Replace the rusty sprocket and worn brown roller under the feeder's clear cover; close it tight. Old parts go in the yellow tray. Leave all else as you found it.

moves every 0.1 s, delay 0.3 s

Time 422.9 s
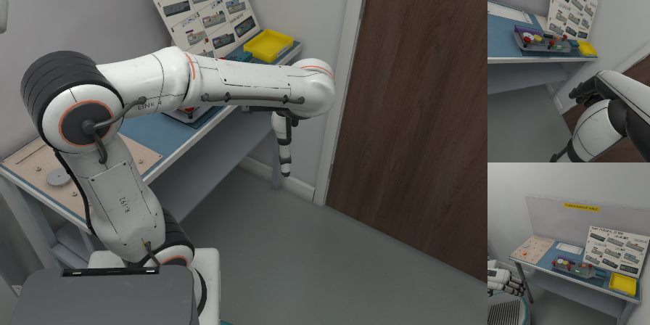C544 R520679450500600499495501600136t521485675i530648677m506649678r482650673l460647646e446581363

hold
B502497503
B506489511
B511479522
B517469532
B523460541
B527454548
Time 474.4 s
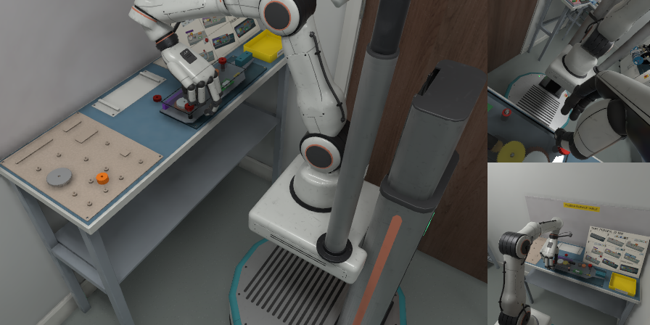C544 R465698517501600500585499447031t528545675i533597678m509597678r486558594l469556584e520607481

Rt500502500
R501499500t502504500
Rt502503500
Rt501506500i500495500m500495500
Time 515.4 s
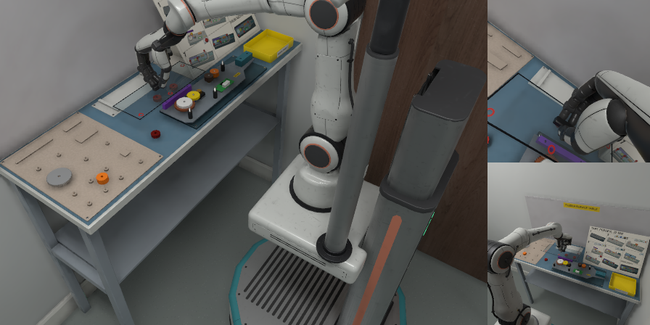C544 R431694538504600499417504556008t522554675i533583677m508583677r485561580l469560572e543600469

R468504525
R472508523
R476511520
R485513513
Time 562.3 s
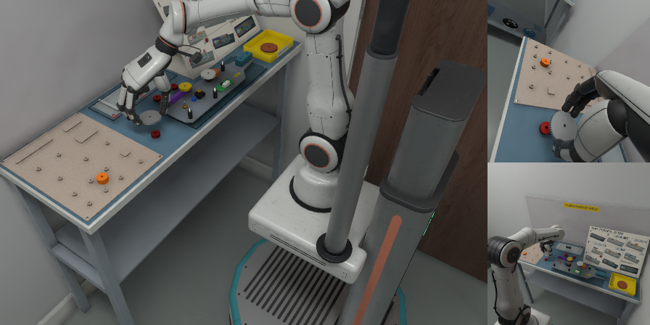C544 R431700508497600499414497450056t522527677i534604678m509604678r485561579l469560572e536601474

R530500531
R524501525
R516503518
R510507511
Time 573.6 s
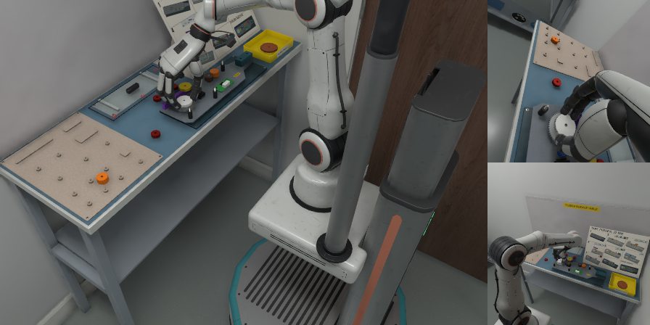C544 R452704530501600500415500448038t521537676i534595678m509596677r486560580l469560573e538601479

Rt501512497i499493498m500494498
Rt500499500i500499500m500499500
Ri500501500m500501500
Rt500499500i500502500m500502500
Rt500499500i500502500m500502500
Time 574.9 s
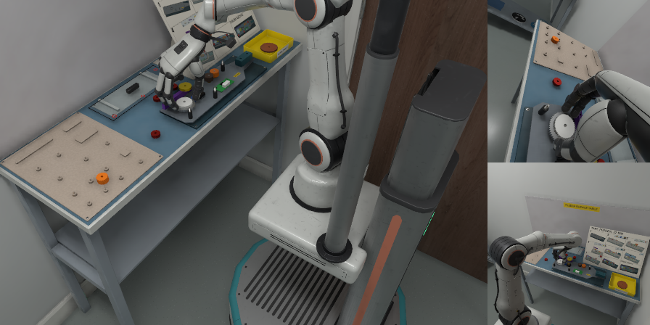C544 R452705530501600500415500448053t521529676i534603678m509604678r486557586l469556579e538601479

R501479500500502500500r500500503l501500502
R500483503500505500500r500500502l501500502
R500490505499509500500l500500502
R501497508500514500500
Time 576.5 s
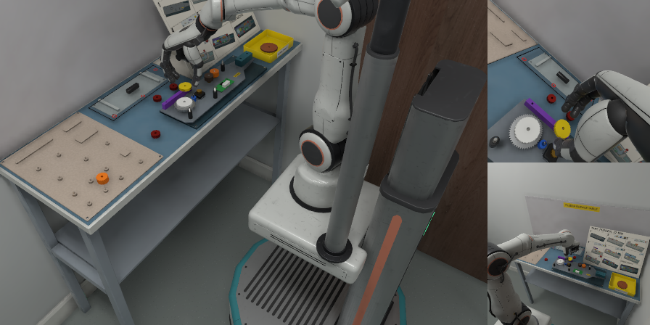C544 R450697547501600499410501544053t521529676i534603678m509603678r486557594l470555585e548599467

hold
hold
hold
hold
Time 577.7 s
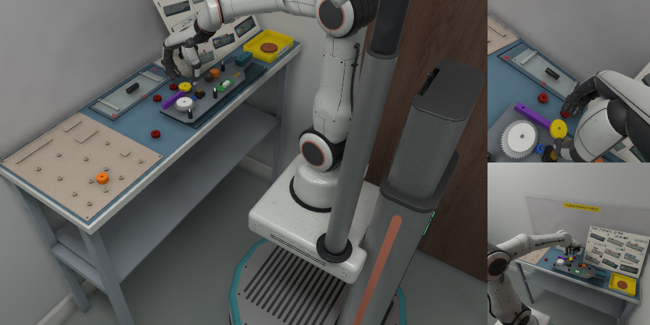C544 R450698550501600500417500555053t521529676i534603678m509603678r486557594l470555585e549599466

R501508500
R500507500
Rt500501501i499500500
R501507499
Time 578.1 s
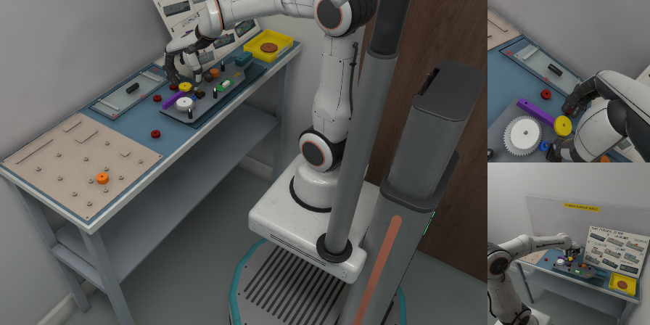C544 R451703549501600500417500555053t521529676i534603678m509603678r486557594l470555585e548599467

hold
Rt500501501
Rt500503500i500496500m500498500
Rt500508500i500491500m500492500
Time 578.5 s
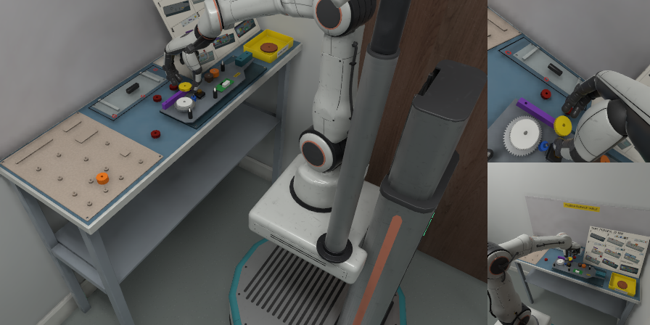C544 R451703549502600500417501556053t521530677i533604678m509603678r486557594l470555585e547599467

Rt500512500i500487500m500488500
Rt500512500i500494500m500489500
Rt500512499i500494499m500495500
Rt500509499i500497500m500498500
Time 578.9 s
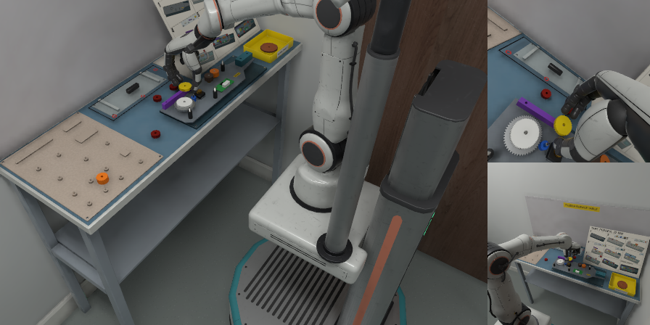C544 R451703549502600500417502556046t521531677i533598678m509598678r486557594l470555585e547599467

Rt500505498i500497499m500498499
Rt501514496i499493498m500493497r500501497l500501497
Rt502523493i499489497m499488496r500500496l501500496
R501495500t500497501i500501501m500501501r500500501l500500501
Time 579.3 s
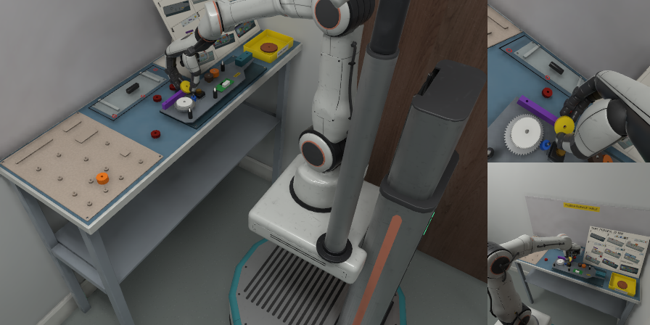C544 R451705549501600500417501556028t521541677i533590678m509591678r486557594l470555585e547599468

R501492499t500497501i500504501m500503502r500500501l500500501
R503493495t499490503i501508502m501508503r500500503l500500503
R508495489t499495502i501503501m500503501
R513497483t500497501
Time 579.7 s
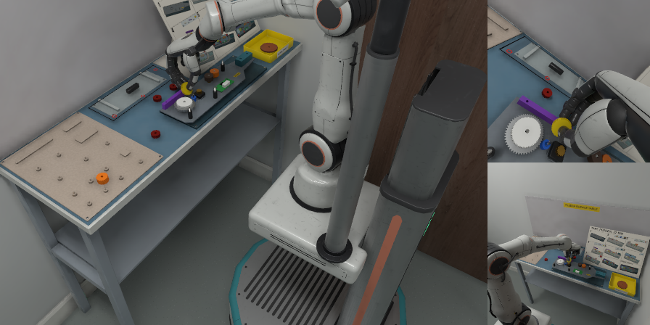C544 R451704549501600500417500556014t522550674i533585677m508585676r486557592l470555583e548599467

R515499479
R512501482t500501500
R509502487
hold
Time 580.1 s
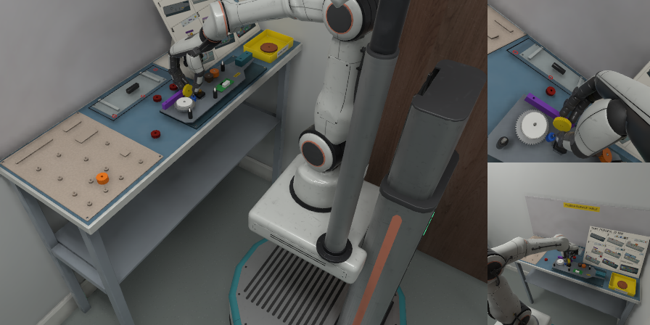C544 R455702544500600501417500556026t521543677i534590678m509590678r486557594l470555585e552599463

hold
R500500500
hold
hold
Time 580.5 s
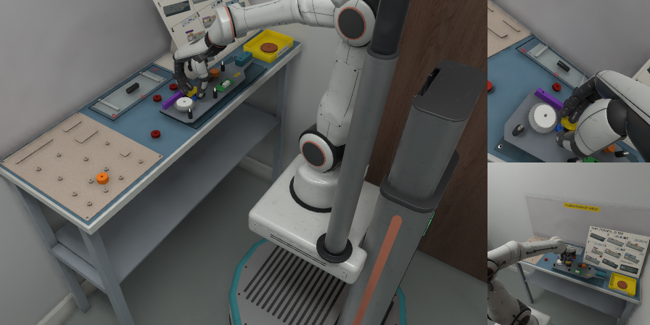C544 R458703539500600501417500556026t521543677i534590678m509590678r486557594l470555585e557599458

hold
R499498500
R497497500
R497496500
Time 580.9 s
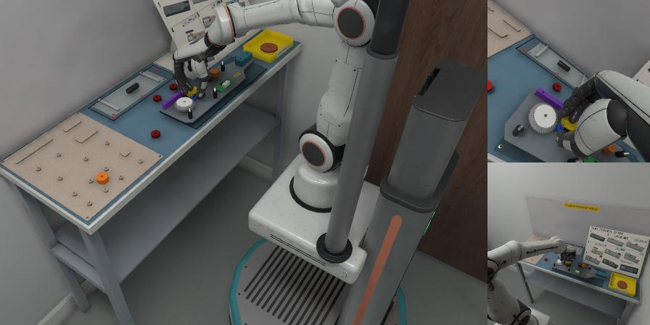C544 R458703539501600500417500556025t521543677i534590678m509590678r486557594l470555585e557599458

R497497499499500500500
hold
R500502500
R500503500
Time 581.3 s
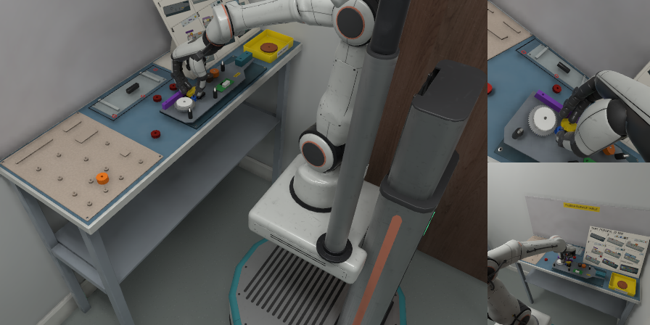C544 R457702539501600500417501555025t521543677i534590678m509590678r486557594l470555585e556599458

R500504500
R500504500
R501504500
R501503500
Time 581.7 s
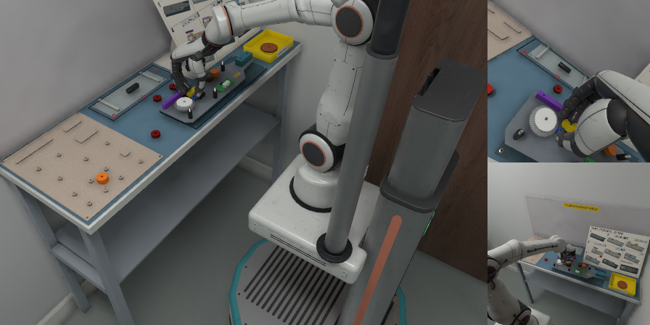C544 R456702539501600499417501555025t521543677i534590678m509590678r486557594l470555585e556599459

hold
hold
hold
R500492500t500495500i500505500m501505500
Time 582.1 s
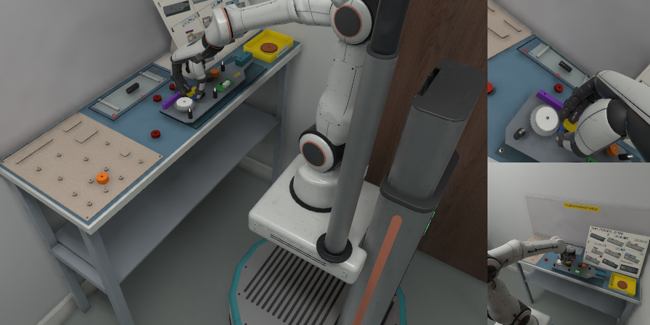C544 R456704539501600499417501555025t521543677i534590678m509590678r486557594l470555585e555599460

R498485501t500493500i500507500m501509500
R493486505t500493500m500508500
R486492509m500503500
R480498512
R477500513m500499500
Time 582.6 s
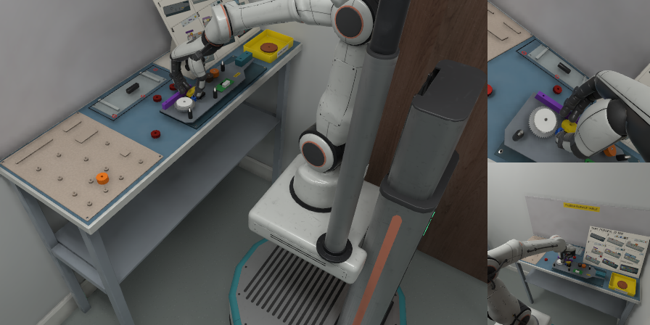C544 R456701539501600500417501555033t521539677i534594678m509594678r486557594l470555585e556599459

R481504511
R487507507
R494509503
R499510501
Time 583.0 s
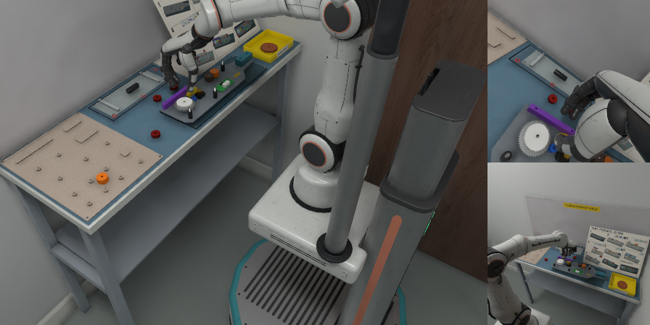C544 R448699544501600499417502555040t521536677i534597678m509597678r486557594l470555585e549599465

R501506500
hold
hold
R501500500
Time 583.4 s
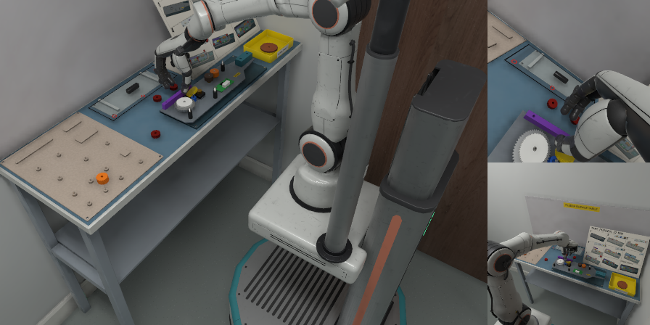C544 R444703546501600499417502555040t521536677i534597678m509597678r486557594l470555585e545599469

hold
R501501500
R501503500
R500505500
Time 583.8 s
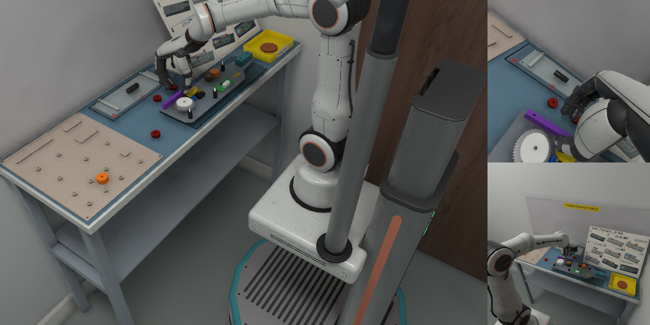C544 R444704546501600499417501555040t521536677i534597678m509597678r486557594l470555585e545599469

R500506500
R501506501
R503505503
R504502504
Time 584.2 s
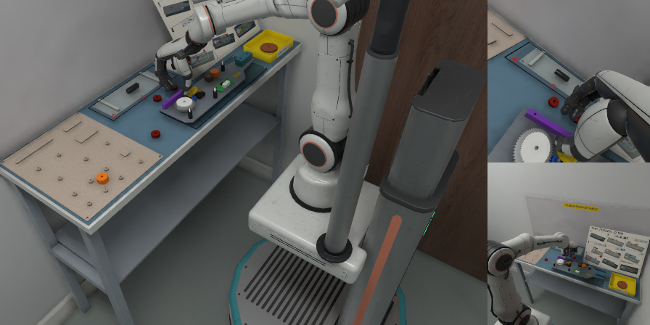C544 R444706546501600499417501555040t521536677i534597678m509597678r486557594l470555585e545599469

R504500505
R504500505
R504500505
R505499505
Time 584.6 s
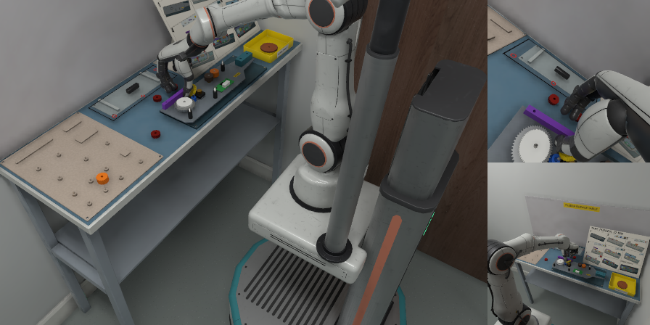C544 R445708547501600499417501555040t521536677i534597678m509597678r486557594l470555585e544600470

R506499506
R506500506
R506501506t497496500
R507501506t495495500
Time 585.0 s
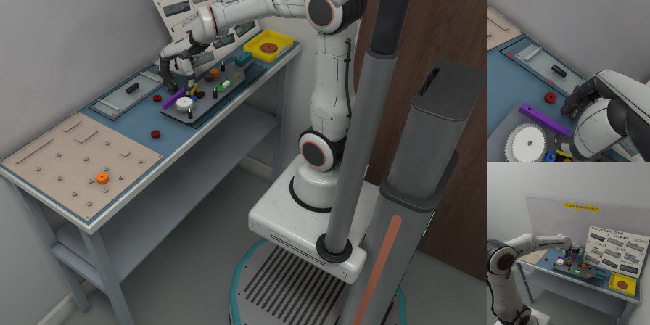C544 R446707549501600499417501556037t523538677i534597678m509597678r486557594l470555585e544600470

R507501506
R507502506t493493500
R508502507t492492501
R508502506t492492501
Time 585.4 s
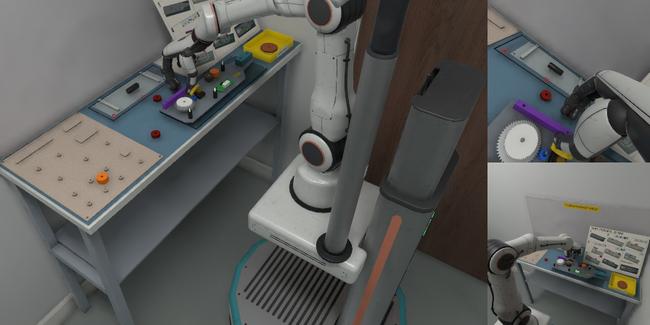C544 R448707552501600499417501556036t525539676i534597678m509597678r486557594l470555585e544600471

R507502506t492491501
R506503505t492490501
R505503502
Rt493489502
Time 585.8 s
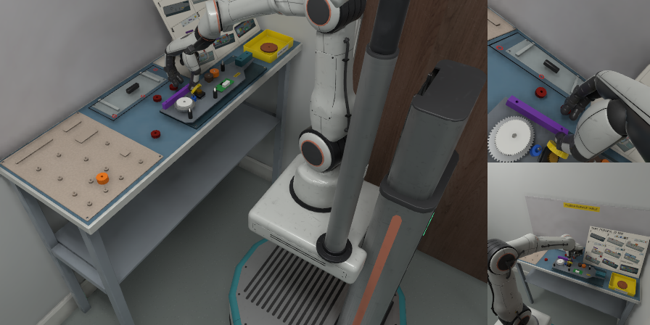C544 R450707555501600499417501556036t523539676i534597678m509597678r486557594l470555585e544600472

hold
Rt493488502
Rt493487501
hold
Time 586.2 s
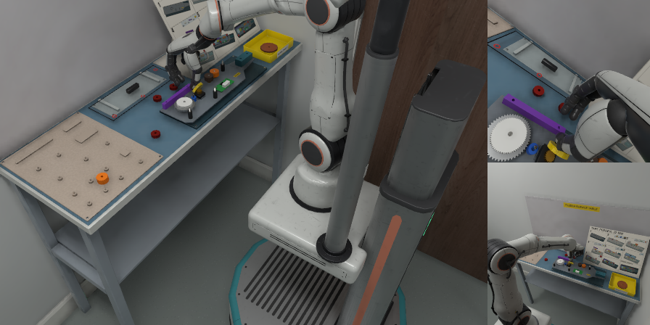C544 R450707556501600499417501556037t522539676i534597678m509597678r486557594l470555585e543600472

Rt492486501
R504503501
R505502503t492485501
R506502504
R506502504t493485501
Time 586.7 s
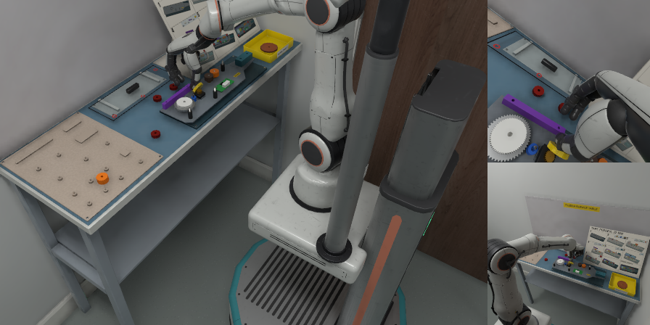C544 R450707556501600499417501556037t522539676i534597678m509597678r486557594l470555585e543600472

R506502503
R505500503t502494501
R505499504t504500501
R505499505t506508500
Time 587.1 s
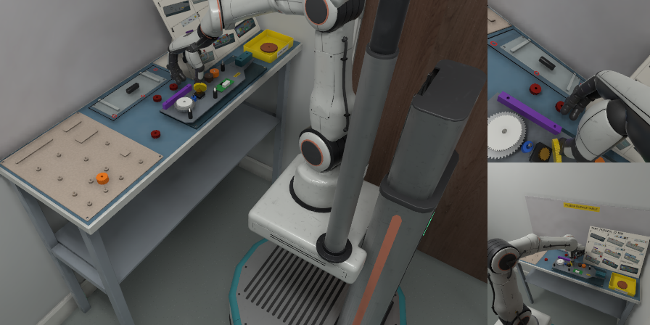C544 R452707558501600499417501556046t514529677i534597678m509597678r486557594l470555585e543600473

R505500505t506511499
R505500505t504510499
R505499504
R505498504
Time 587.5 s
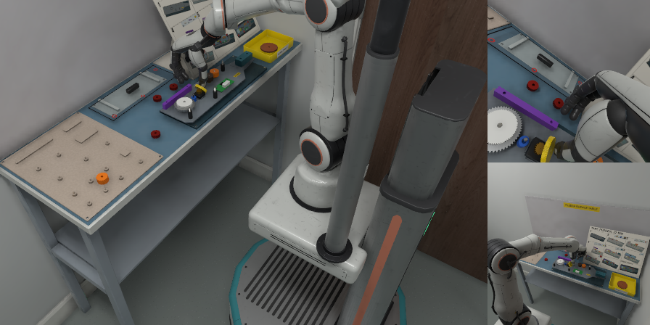C544 R454707560501600499417501555050t517525678i534597678m509597678r486557594l470555585e543600473

R504494503
R502488502
R501485500501499500500
R502484497500497500500
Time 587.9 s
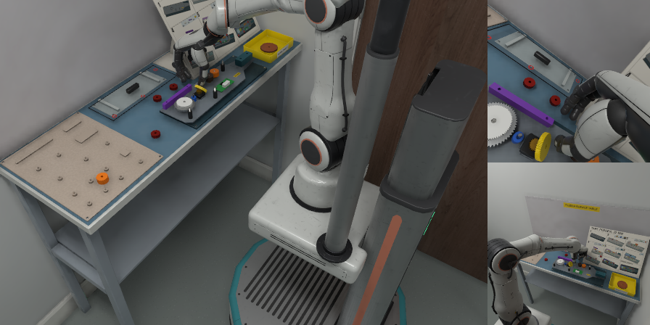C544 R455707562501600499417501555041t521535677i534597678m509597678r486557594l470555585e543600474

R505483493500494500500
R509482489500491500500
R510483487500490500500
R509487489500491500500
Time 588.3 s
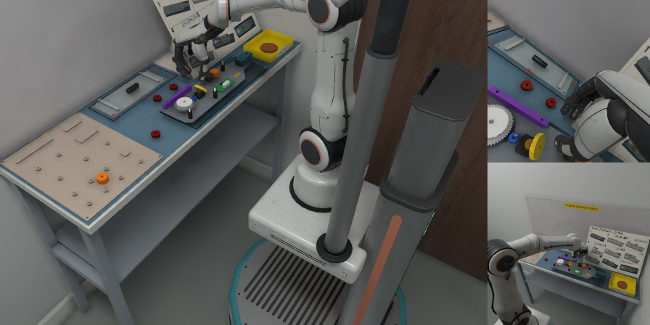C544 R456702562501600500416501554041t521535677i534597678m509597678r486557594l470555585e545600472

R506492493499495500500
hold
R500499500
hold
